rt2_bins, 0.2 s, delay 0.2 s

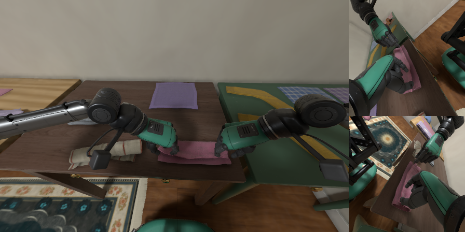R 367 -145 844, 6 0 -100, 2 100 0, 18, tips 15 24 125, 15 71 126, 7 43 74, -10 40 66, -21 39 60. L 368 47 843, 7 -1 -100, -1 100 -1, 18, tips 15 -24 124, 15 -70 125, 7 -43 74, -10 -40 66, -21 -39 60. Base. Head 3 32. Camera 196 4 1191, 69 4 -72, 5 -100 -1

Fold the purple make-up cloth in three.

0 153 137 131 127 116 127 210 128 128 128 128 128 128 128 128 128 128 128 128 128 128 128 154 138 131 127 115 129 213 128 129 128 128 128 128 128 128 128 128 128 128 128 128 128 128 128 128 128 128
